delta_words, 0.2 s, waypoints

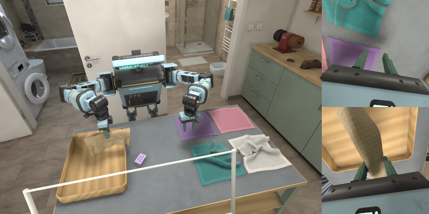R -334 738 752, 0 100 -1, -18 1 98, 43. L 136 777 811, 0 100 1, -98 1 -19, 44. Base. Camera 910, -3 60 80, 100 4 0

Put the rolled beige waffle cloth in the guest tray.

R near 1 tipaway 0 close 4 L left 1 near 1 B503495499
